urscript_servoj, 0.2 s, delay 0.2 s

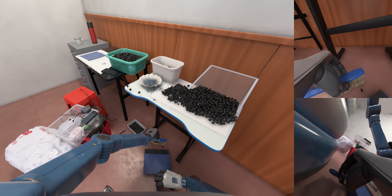R joints 4 34 -57 67 -36 41 41, 379 -100 56, 14 51 -85, 14 84 53, 9, tips 21 57 173, 30 84 177, 6 91 179, -18 82 171, -40 86 155. L joints 47 2 -108 38 -10 -13 124, 751 -111 89, 1 -37 -93, -98 16 -7, 30, tips 21 -37 177, 30 -88 178, 5 -88 178, -18 -87 173, -39 -86 155. Torso joints 37. Head 0 40. Camera 140 -2 1160, 76 0 -65, 0 -100 0
servoj([0.0653, 0.5916, -0.9948, 1.1769, -0.6205, 0.7107, 0.7072]) # right
rq_move(238) # right
set_thumb([0.021, 0.057, 0.173]) # right
set_index([0.030, 0.084, 0.177]) # right
set_middle([0.006, 0.091, 0.179]) # right
set_ring([-0.018, 0.082, 0.171]) # right
set_little([-0.040, 0.086, 0.155]) # right
servoj([0.8226, 0.0267, -1.8840, 0.6545, -0.1659, -0.2185, 2.1663]) # left
rq_move(199) # left
set_thumb([0.021, -0.037, 0.177]) # left
set_index([0.030, -0.088, 0.178]) # left
set_middle([0.005, -0.088, 0.178]) # left
set_ring([-0.018, -0.087, 0.173]) # left
set_little([-0.039, -0.086, 0.155]) # left
set_torso([0.037])
set_head([-0.0002, 0.6995])

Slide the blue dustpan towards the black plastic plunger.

servoj([0.0607, 0.5965, -0.9927, 1.1881, -0.6191, 0.7016, 0.7099]) # right
rq_move(227) # right
set_thumb([0.021, 0.053, 0.173]) # right
set_index([0.030, 0.088, 0.177]) # right
set_middle([0.006, 0.095, 0.179]) # right
set_ring([-0.018, 0.086, 0.171]) # right
set_little([-0.040, 0.091, 0.155]) # right
servoj([0.8248, 0.0285, -1.8871, 0.6590, -0.1617, -0.2212, 2.1652]) # left
rq_move(227) # left
set_thumb([0.019, -0.070, 0.166]) # left
set_index([0.029, -0.069, 0.171]) # left
set_middle([0.006, -0.080, 0.175]) # left
set_ring([-0.017, -0.083, 0.171]) # left
set_little([-0.039, -0.083, 0.155]) # left
